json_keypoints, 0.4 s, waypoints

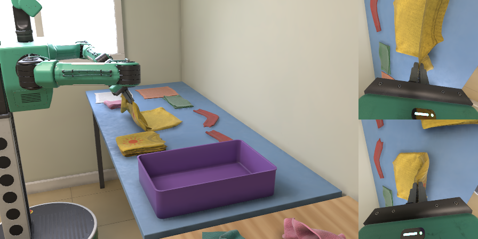R 527 -16 162, 49 0 -87, -84 -28 -47, 3. L 526 176 163, 49 1 -87, -87 -1 -49, 3. Base. Camera 166 -1900 740, 30 89 -34, 95 -32 -2
{"right": {"points": [468.2, -16.6, 266.6, 536.6, -13.0, 167.4, 517.3, -19.6, 156.6]}, "left": {"points": [466.8, 174.1, 267.5, 515.9, 175.5, 157.4, 535.8, 175.7, 168.7]}, "base": [0.0, 0.0, 0.000]}

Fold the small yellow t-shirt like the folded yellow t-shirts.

{"right": {"points": [429.2, -16.2, 226.9, 498.3, -12.7, 128.2, 480.3, -19.5, 117.8]}, "left": {"points": [428.1, 174.2, 228.4, 477.0, 175.3, 118.1, 499.3, 175.5, 131.0]}, "base": [0.1, 0.0, 0.000]}
